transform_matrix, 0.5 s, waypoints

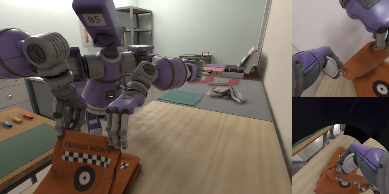R 462 -257 176, 29 -33 -90, -60 67 -44, 3, tips 15 34 125, 20 52 126, 7 53 125, -13 46 121. L 579 -153 176, 30 -33 -90, -60 67 -44, 3, tips 15 -33 124, 22 -50 126, 4 -50 127, -13 -47 122. Base. Camera 919 -247 418, -83 45 -34, 48 88 -2
right matrix: -0.747 -0.596 0.294 0.462 -0.665 0.671 -0.329 -0.257 -0.001 -0.441 -0.897 0.176; gripper: 0.003; thumb: 0.015 0.034 0.125; index: 0.020 0.052 0.126; middle: 0.007 0.053 0.125; ring: -0.013 0.046 0.121
left matrix: -0.745 -0.596 0.299 0.579 -0.667 0.670 -0.326 -0.153 -0.006 -0.443 -0.897 0.176; gripper: 0.003; thumb: 0.015 -0.033 0.124; index: 0.022 -0.050 0.126; middle: 0.004 -0.050 0.127; ring: -0.013 -0.047 0.122
base: 0.000 0.000 0.000

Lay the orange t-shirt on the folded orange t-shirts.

right matrix: -0.748 -0.611 0.258 0.415 -0.664 0.692 -0.285 -0.202 -0.004 -0.384 -0.923 0.102; gripper: 0.000; thumb: 0.020 0.075 0.105; index: 0.019 0.029 0.114; middle: 0.005 0.041 0.120; ring: -0.012 0.044 0.119
left matrix: -0.744 -0.616 0.259 0.532 -0.668 0.686 -0.288 -0.098 0.000 -0.387 -0.922 0.102; gripper: 0.000; thumb: 0.020 -0.072 0.105; index: 0.018 -0.025 0.113; middle: 0.005 -0.035 0.118
